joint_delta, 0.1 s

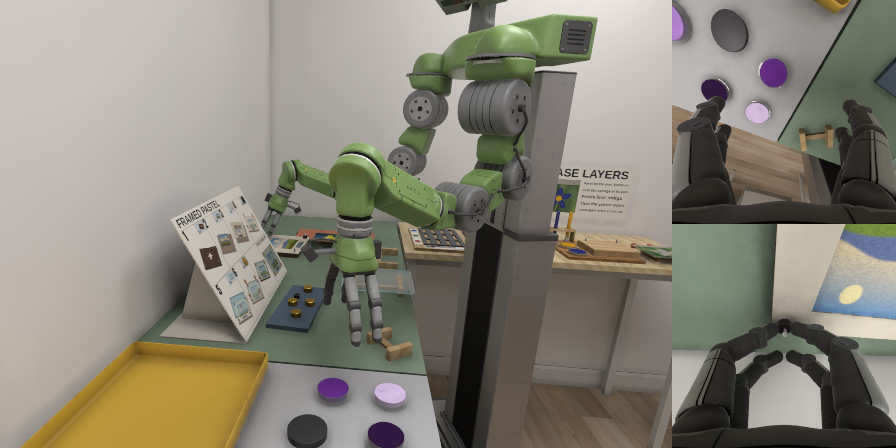R joints 38 16 25 61 161 99 30, 563 -517 40, 39 -6 -92, 15 99 0, 11, tips 18 -13 146, 18 14 146, -18 10 144, -18 -9 145. L joints 31 -27 86 54 61 -149 131, 411 393 139, 0 0 -100, 17 -98 0, 126, tips 18 74 147, 18 -74 147, -18 -74 147, -18 74 147. Torso joints 720. Base. Camera 549 1036 478, -16 -95 -26, -99 15 4

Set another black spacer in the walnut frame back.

R500500500500500500501489t500502499i500495499m500500500r500500500 B500500500
